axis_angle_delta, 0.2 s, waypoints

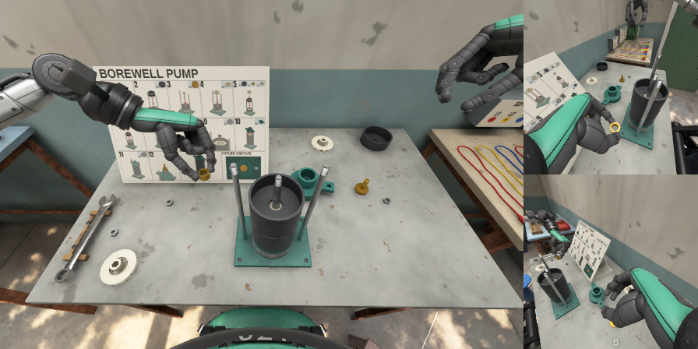R 401 -291 315, -30 44 -84, 82 57 1, 16, tips 16 31 124, 24 62 125, 6 62 125, -10 41 66, -22 39 59. L 370 111 187, -44 -35 -83, -63 78 1, 8, tips 15 -30 124, 16 -61 125, 7 -45 63, -10 -43 56, -22 -41 51. Base. Head 0 45. Camera 124 0 474, 63 0 -78, 0 -100 0

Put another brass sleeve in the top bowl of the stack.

right position: 0.0 0.0 -0.1; rotation: -0.37 -0.51 0.78 0.5; gripper: 1.7; thumb: 0.0 0.0 0.0; index: 0.0 -0.1 0.0; middle: 0.0 0.0 0.0; ring: 0.0 0.0 0.0; little: 0.0 0.0 0.0
left position: -2.0 -8.0 5.0; rotation: -0.02 -0.04 -1.00 11.4; gripper: 0.0; thumb: 0.1 -0.7 -0.1; index: 0.1 0.7 -0.2; middle: 0.0 0.0 0.1; ring: 0.0 0.0 0.0; little: 0.0 0.0 0.0
base: 0.0 0.0 0.0
head: -0.1 -0.1
